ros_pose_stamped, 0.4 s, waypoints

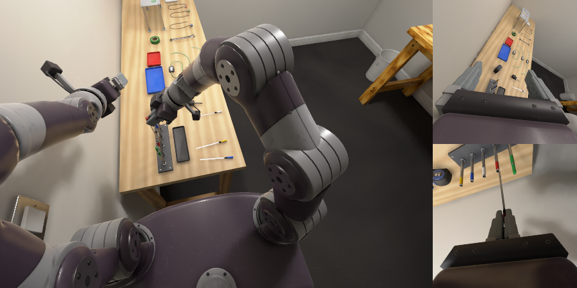R 441 110 280, 12 66 -74, -98 18 -1, 8. L 472 195 416, 86 0 -51, 18 -94 29, 94. Camera 6 -14 827, 48 -11 -87, -22 -98 0
right_pose: {position: {x: 0.4409, y: 0.1098, z: 0.2797}, orientation: {x: -0.599, y: 0.714, z: 0.230, w: 0.279}}
right_gripper: {position: 0.0078}
left_pose: {position: {x: 0.4722, y: 0.1949, z: 0.4161}, orientation: {x: 0.856, y: 0.152, z: 0.487, w: 0.084}}
left_gripper: {position: 0.0940}

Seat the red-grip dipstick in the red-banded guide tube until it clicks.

right_pose: {position: {x: 0.4484, y: 0.1171, z: 0.2701}, orientation: {x: -0.594, y: 0.718, z: 0.233, w: 0.277}}
right_gripper: {position: 0.0046}
left_pose: {position: {x: 0.4725, y: 0.1950, z: 0.4159}, orientation: {x: 0.856, y: 0.151, z: 0.487, w: 0.083}}
